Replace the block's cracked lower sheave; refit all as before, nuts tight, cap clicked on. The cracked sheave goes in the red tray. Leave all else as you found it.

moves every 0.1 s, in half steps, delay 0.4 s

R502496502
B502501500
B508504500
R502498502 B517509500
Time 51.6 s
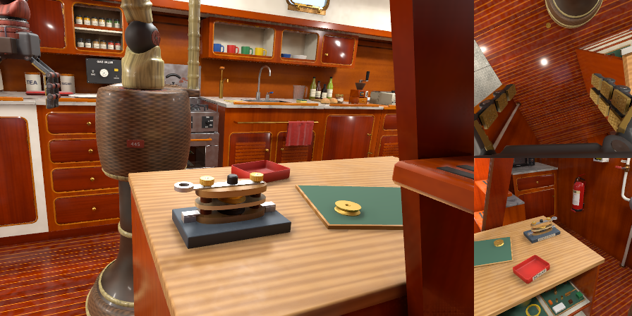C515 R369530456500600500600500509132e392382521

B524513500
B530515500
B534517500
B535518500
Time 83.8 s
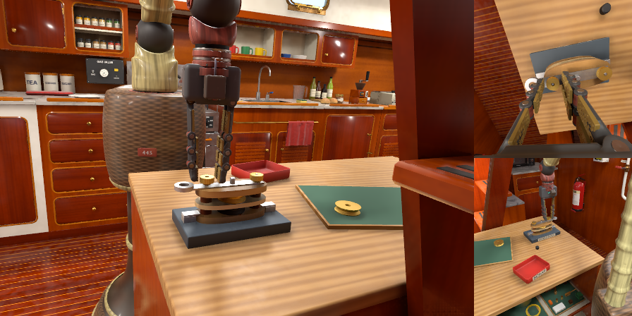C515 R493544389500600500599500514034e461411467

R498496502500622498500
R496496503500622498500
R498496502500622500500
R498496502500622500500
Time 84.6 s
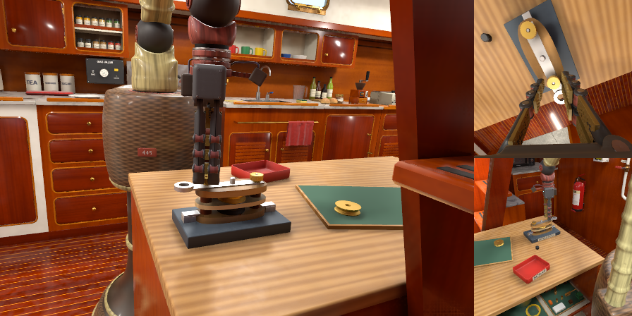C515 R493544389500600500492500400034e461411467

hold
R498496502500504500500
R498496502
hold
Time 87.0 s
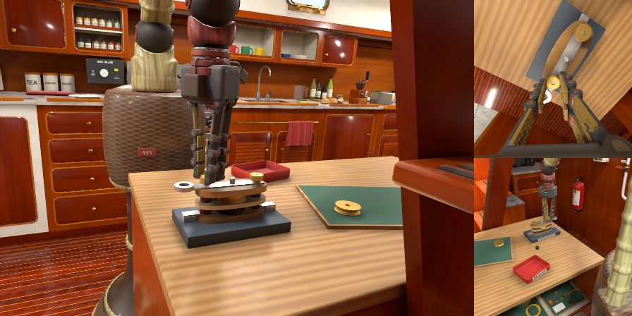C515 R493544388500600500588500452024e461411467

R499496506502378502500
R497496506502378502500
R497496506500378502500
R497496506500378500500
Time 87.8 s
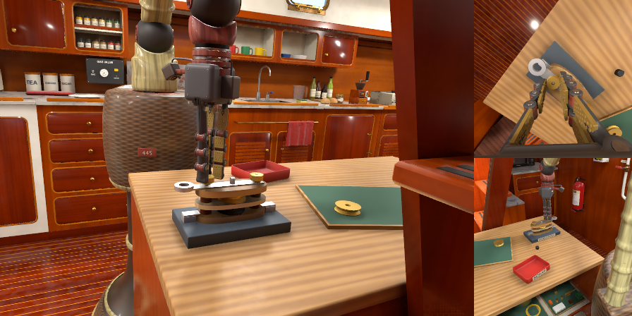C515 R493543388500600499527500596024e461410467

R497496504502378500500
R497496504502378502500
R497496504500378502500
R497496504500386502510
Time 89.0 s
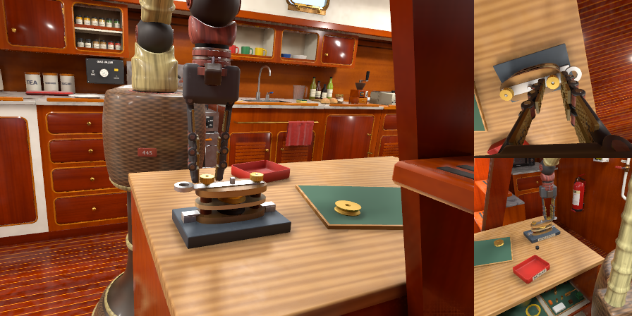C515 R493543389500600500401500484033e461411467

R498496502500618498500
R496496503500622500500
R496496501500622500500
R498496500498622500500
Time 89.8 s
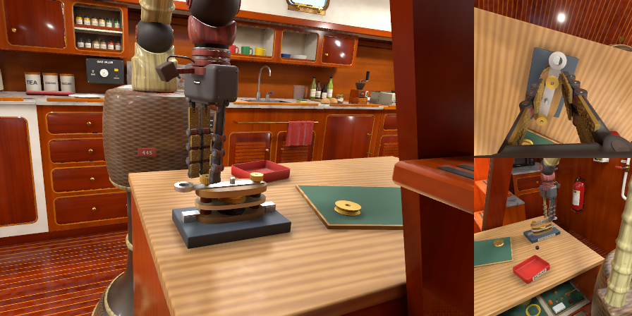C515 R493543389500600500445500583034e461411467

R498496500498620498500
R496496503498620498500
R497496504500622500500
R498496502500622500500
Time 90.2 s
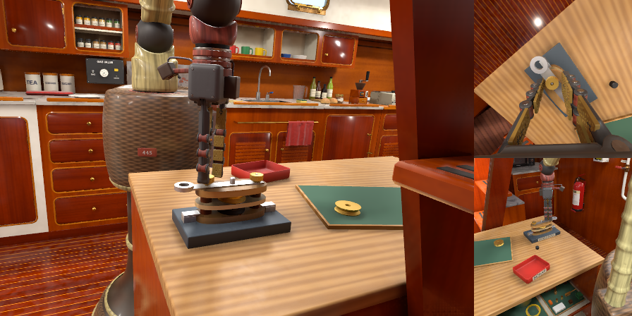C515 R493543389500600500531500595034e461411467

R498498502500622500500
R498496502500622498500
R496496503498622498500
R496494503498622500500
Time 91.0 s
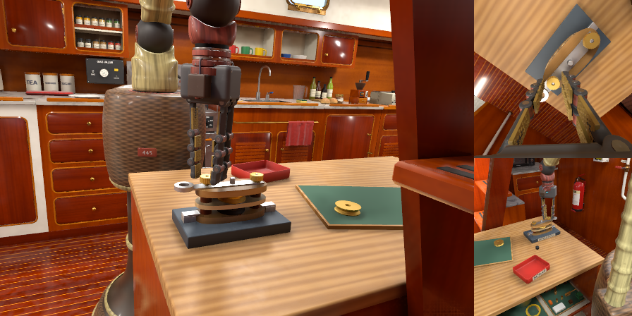C515 R493543389500600500586500449034e461411467

R498496502500620500500
R498496502498620500483
R496496503498622500500
R498496502498614500500
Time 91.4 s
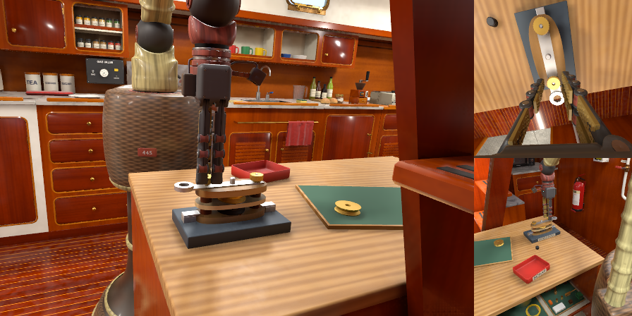C515 R493543389500600500514500401034e461411467

R498496502500572498500
R498496502500526498500
R496496503500504500500
hold
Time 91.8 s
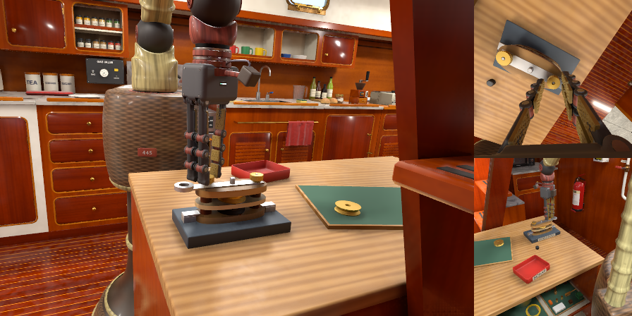C515 R493543389500600500432500427032e461411467

hold
R498496502500500500490
hold
Re504502487
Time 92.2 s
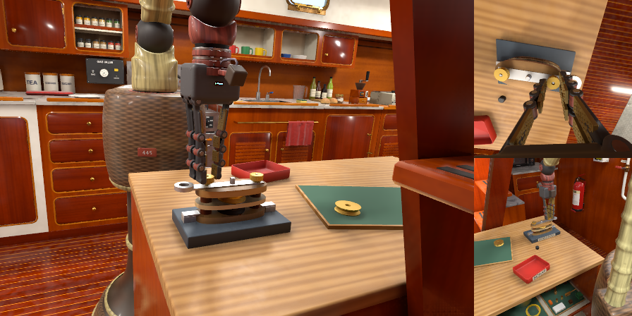C515 R493543389500600500418500443024e461411467

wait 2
R498496502500450500500
R498496502500402500500
R498496502500382500500
R498494502500382500500
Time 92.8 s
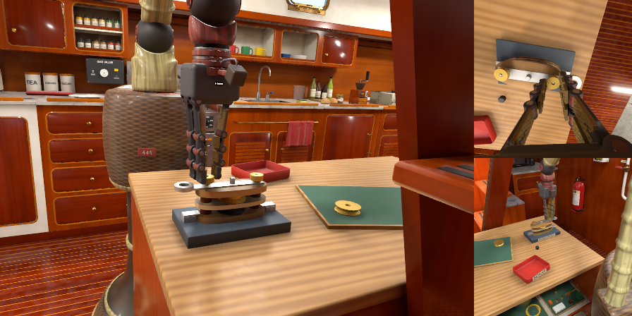C515 R493543389500600500418500443024e461411467

R498494502500380500500
R499494504500380500500
R499494504500380500500
R499494504500380500500
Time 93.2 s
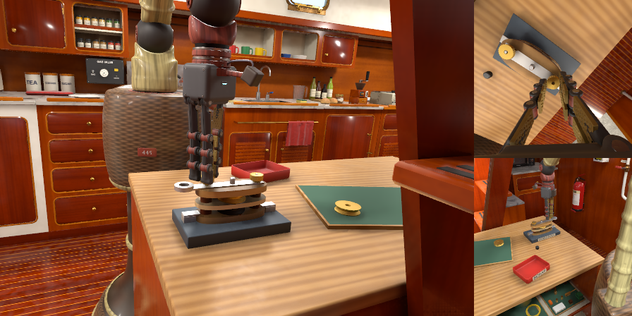C515 R493543389500600500461500408024e461411467

R499492504502380500500
R499492504502382502500
R499492504500382502500
R499492504500380500500
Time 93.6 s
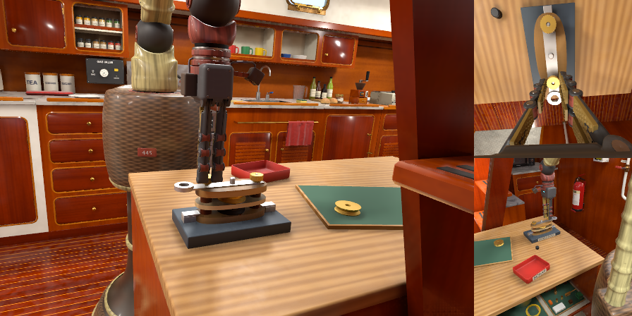C515 R493543389500600500546500411024e461410467

R499496504502380500500
R499496504502388500500
R499496504502430500500
R499496504500474500500
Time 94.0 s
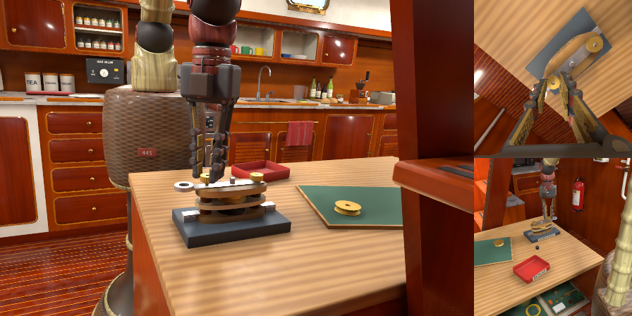C515 R493543389500600499598500479024e461410467

hold
hold
R497484504
R497472506502504500500
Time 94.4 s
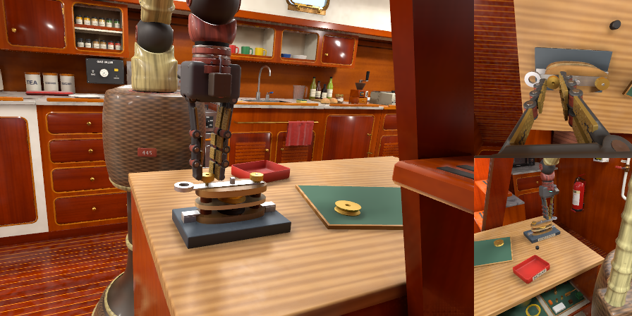C515 R493543388500600500586500550024e461410467

R497460510502514500500
R501458522500530500500
R505464550500554500500
R509480582500576500500
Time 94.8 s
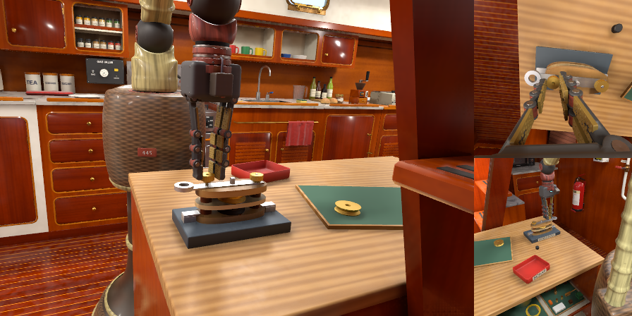C515 R493542388500600499585500552024e461410468

R513510601500586500500
R514538607500588500500
R513570597502588498500
R509588580502588498500
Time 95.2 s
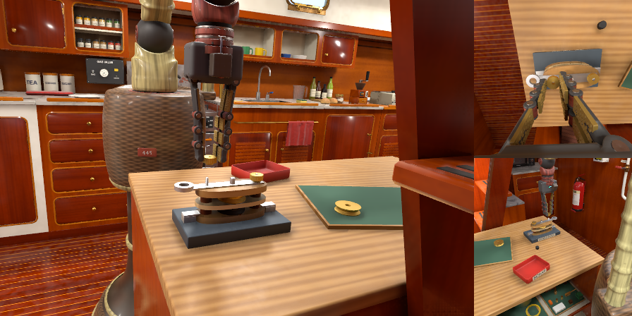C515 R494535394500600500595500532024e460403473

R506600558502586498500
R503598538500580498500
R501572520500558500500
R497542508498532500500
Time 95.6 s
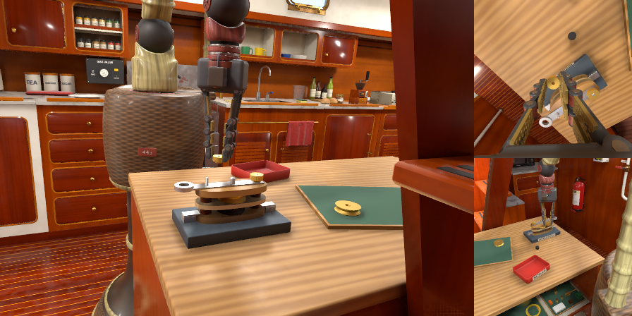C515 R497542415500600499595500469024e463399481

R498518502
R496508503500502498516
R498502502
hold
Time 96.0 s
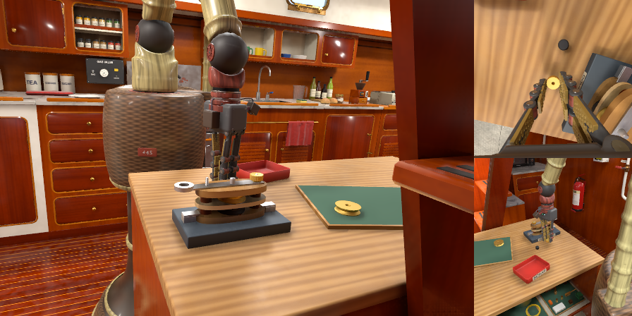C515 R498563424499600501564501423024e468408477

R498498502
hold
Re509500491
hold
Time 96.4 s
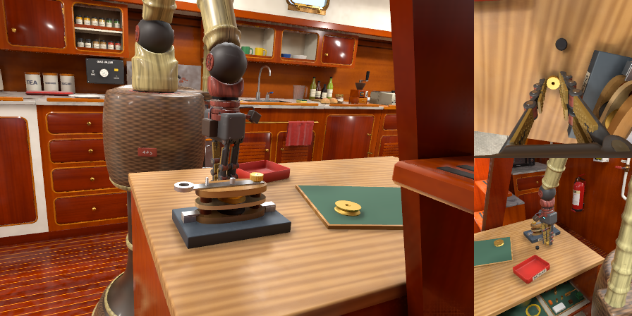C515 R498566424500600500560500420024e468411476

hold
hold
R498486500
R498478500
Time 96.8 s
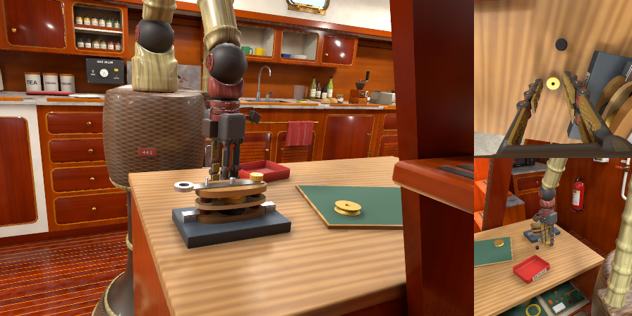C515 R498566424500600500560500420040e469410475

R498466502
R498456502500504500500
R502426498500526500500
R507400489500552500500
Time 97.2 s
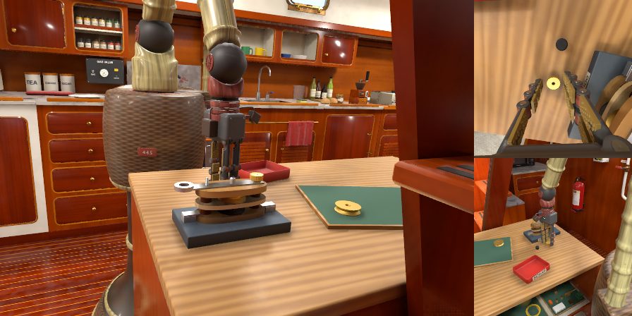C515 R498566424500600500560500420040e469410475

R520392471500578500500
R534402451500598500500
R549432429500608500500
R559464413500608500500
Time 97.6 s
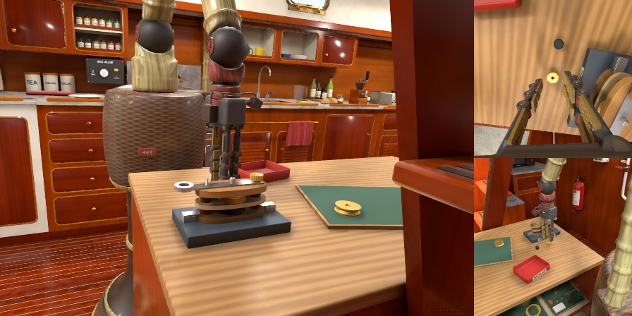C515 R498556423500600500554500416040e466404479

R558502418500606500500
R547526431500600500500
R527534462498568498500
R509528489498534498500
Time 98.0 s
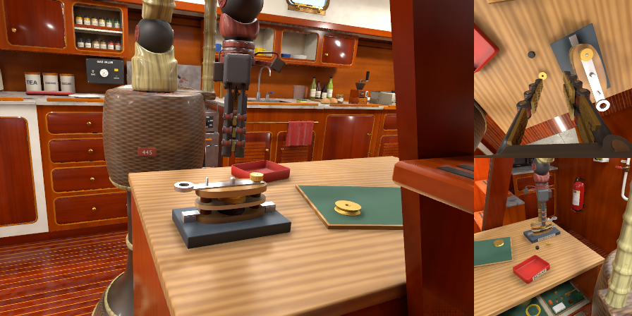C515 R505536414500600499490499400040e466398482

R499518504
R497512504498502498477
R498506500
hold
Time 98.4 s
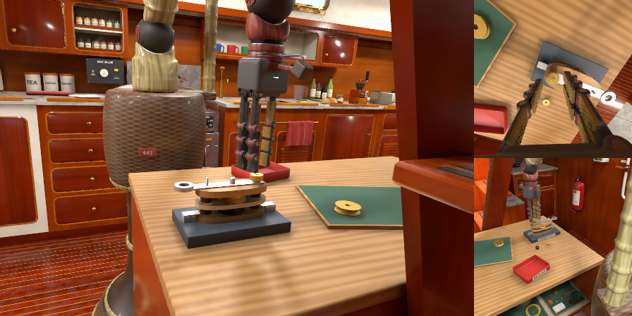C515 R516541399499600501430500428040e472410473

hold
hold
hold
hold
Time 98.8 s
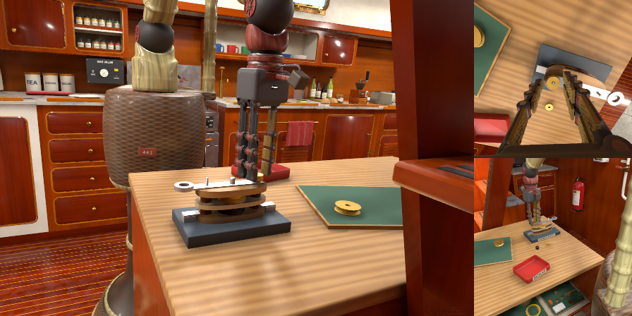C515 R516544399500600500427500432040e473412472

hold
hold
R498496502500500500490
hold
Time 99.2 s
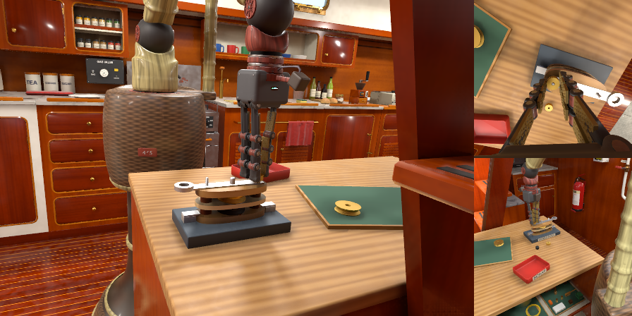C515 R516544399500600500427500432025e473412472

hold
hold
hold
hold
R498496502500452500500
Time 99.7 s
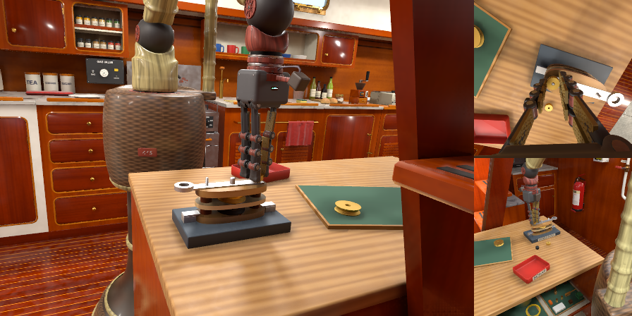C515 R516544399500600500427500432024e473412472

R498496502500402500500
R498496502500378500500
R498496502500378500500
R498496502500378502500
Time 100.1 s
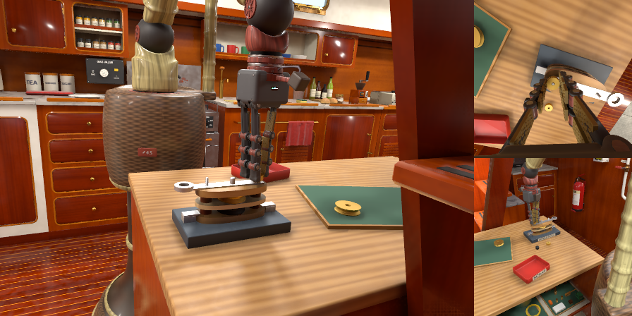C515 R516544399500600500429500429024e473412472

R498496502500378502500
R498496502500378500500
R498496502502378500500
R498496502502378500500
